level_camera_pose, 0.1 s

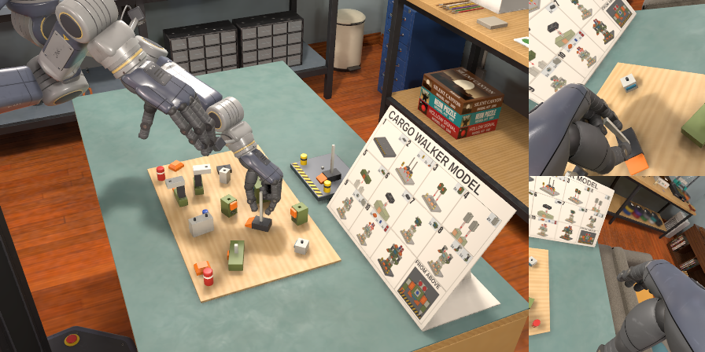R -150 503 809, 0 100 0, 97 0 -25, 96, tips 15 -12 123, 21 106 124, 4 106 125, -13 107 122, -28 104 102. L -13 852 1050, -9 97 -24, -94 0 34, 8, tips 15 -30 124, 15 -64 125, 6 -44 74, -10 -40 66, -21 -39 59. Base. Camera 914, 0 59 81, 100 1 0
R463626452500600500597500475096t500500500i500500500m500500500r500500500l500500500 L497713513491597476406500534008t500500500i500500500m500500500r500500500l500500500 B500500500

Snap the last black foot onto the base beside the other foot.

R462626452 L497718512491597475406500534009
